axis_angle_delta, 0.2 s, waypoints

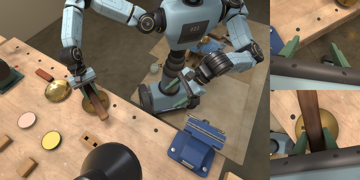R 309 -571 76, 41 15 -90, 36 -93 1, 40. L 441 -226 148, 3 -66 -75, -100 -5 0, 76. Camera 731 -419 714, -53 7 -84, 20 98 -4

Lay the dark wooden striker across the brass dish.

right position: -0.1 0.0 0.1; rotation: -0.91 0.15 -0.38 0.1; gripper: 3.0
left position: 0.0 0.0 0.0
